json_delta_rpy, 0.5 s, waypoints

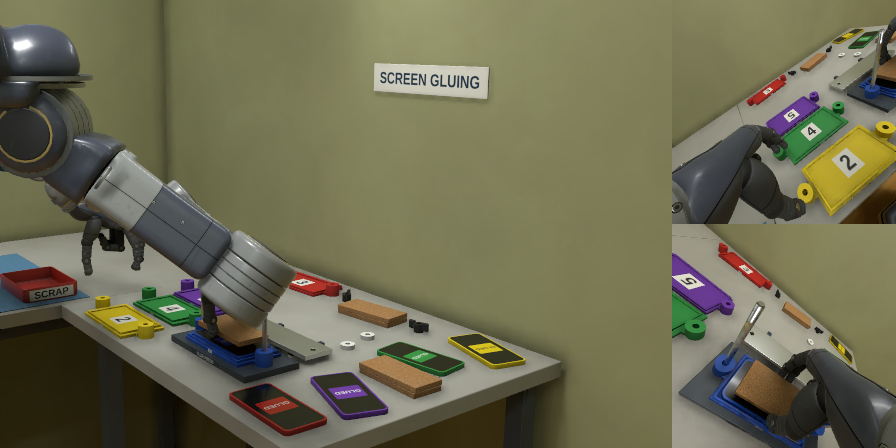R 428 -62 55, 0 0 -100, 100 1 0, 53, tips 15 13 125, 24 81 126, 7 81 126, -10 42 59, -22 41 53. L 374 296 83, -3 -21 -98, -99 17 0, 75, tips 15 -2 125, 24 -92 125, 6 -92 125, -10 -40 66, -22 -39 59. Base. Camera -246 -1198 500, 60 77 -20, 79 -61 2

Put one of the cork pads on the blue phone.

{"right": {"position": {"x": 0.0, "y": -0.3, "z": -10.4}, "rotation": {"roll": -0.1, "pitch": 0.1, "yaw": -0.5}, "grip": 0.40, "thumb": {"thumb_x": 0.0, "thumb_y": 1.0, "thumb_z": 0.0}, "index": {"index_x": -0.1, "index_y": -1.9, "index_z": 0.0}, "middle": {"middle_x": 0.0, "middle_y": -1.5, "middle_z": 0.0}, "ring": {"ring_x": 0.0, "ring_y": 0.0, "ring_z": 0.1}, "little": {"little_x": 0.7, "little_y": -0.2, "little_z": -0.8}}, "left": {"position": {"x": 0.0, "y": 0.1, "z": 0.0}, "thumb": {"thumb_x": -0.8, "thumb_y": -0.9, "thumb_z": 0.0}, "index": {"index_x": 0.0, "index_y": -0.2, "index_z": 0.0}, "middle": {"middle_x": 0.0, "middle_y": -0.2, "middle_z": 0.0}, "ring": {"ring_x": -0.1, "ring_y": -0.1, "ring_z": 0.2}, "little": {"little_x": 0.3, "little_y": 0.0, "little_z": 0.0}}, "base": {"forward": 0.0, "left": -0.4, "turn_left": 0.0}}
